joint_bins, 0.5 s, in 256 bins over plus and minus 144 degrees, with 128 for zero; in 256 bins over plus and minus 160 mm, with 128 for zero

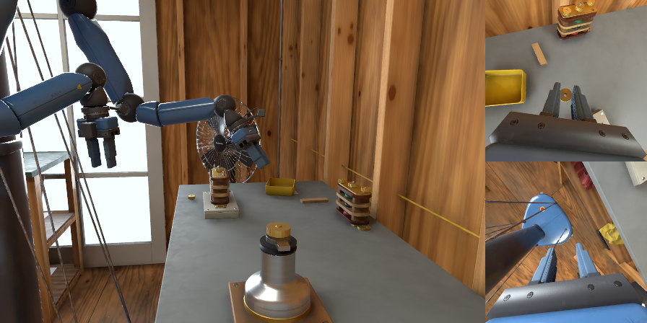R joints -47 -31 144 0 -109 163, 197 -89 1033, 6 6 -100, 90 -43 3, 38. L joints -15 20 78 14 -62 161, 655 11 1000, 51 -36 -78, -54 -84 3, 23. Torso joints 832. Base. Camera 441 -1072 1227, 13 97 -20, 99 -14 0

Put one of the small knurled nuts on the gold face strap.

128 128 128 128 128 128 104 129 120 139 128 126 128 37 128 128 128 128
